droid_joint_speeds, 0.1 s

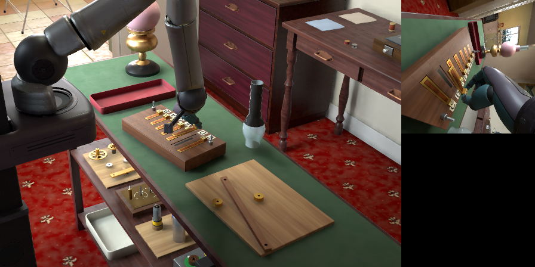R joints 16 60 10 109 -79 -39 -39, 530 77 87, 60 6 -80, -11 99 -1, 3, tips 15 33 124, 16 59 126, 7 45 63, -10 42 56, -22 41 51. Torso joints 814. Base. Camera -311 -1161 940, 49 71 -51, 83 -56 2

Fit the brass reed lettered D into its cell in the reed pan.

[0.00, 0.00, 0.00, 0.00, 0.00, 0.00, 0.00, 1.00, 0.000, 0.000, 0.000, 0.000, 0.000, 0.000, 0.000, 0.000, 0.000, 0.000, 0.000, 0.000, 0.000, 0.000, 0.000, 0.000, 0.000, 0.000, 0.00]
